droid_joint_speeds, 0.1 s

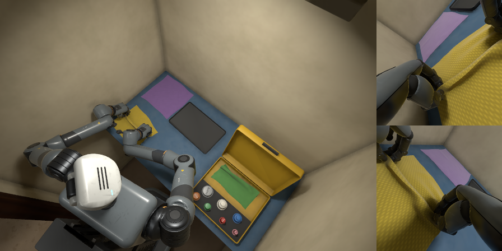R joints 59 -5 -98 74 23 -78 109, 420 226 16, -4 1 -100, 100 1 -4, 0, tips 19 45 119, 25 60 123, 6 58 122, -13 40 61. L joints -16 59 -16 108 32 -38 14, 467 413 17, 2 14 -99, -97 24 1, 0, tips 18 -44 119, 25 -60 123, 6 -58 122, -13 -40 62. Torso joints 731. Camera 102 -263 1261, 37 21 -91, 49 -87 0

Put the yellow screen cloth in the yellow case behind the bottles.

[0.00, 0.00, 0.00, 0.02, 0.00, -0.01, 0.00, 1.00, -0.004, -0.024, 0.013, 0.000, 0.000, 0.000, 0.000, 0.010, 0.007, 0.000, 0.000, 0.000, -0.03, 0.01, 0.01, 0.01, 0.00, 0.01, 0.00, 1.00, -0.005, 0.032, 0.014, 0.005, -0.014, 0.005, 0.000, -0.010, 0.006, 0.000, 0.000, 0.000, 0.000]
